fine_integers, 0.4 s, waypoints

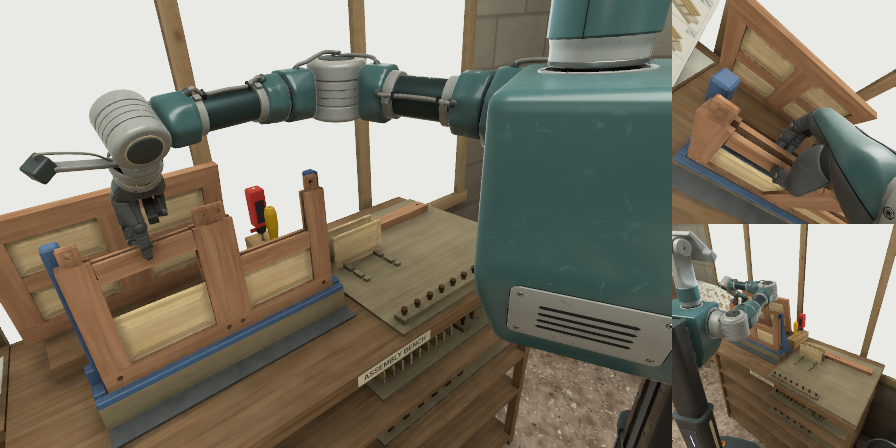R 619 78 292, 0 0 -100, 92 -39 0, 19, tips 15 29 124, 23 64 125, 6 63 125, -10 43 56, -22 42 51. Base. Camera 69 388 567, 47 -77 -43, -87 -49 -8
61872,7752,29230,26173,17350,45,1895,1471,2934,12401,2312,6354,12516,627,6305,12540,-1037,4324,5582,-2216,4210,5073,0,0,0

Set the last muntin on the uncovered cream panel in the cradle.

61857,7694,26567,26115,17308,76,395,1569,4632,11903,2240,5520,12243,542,5485,12170,-1073,4275,5561,-2146,4128,5143,2,-1,0
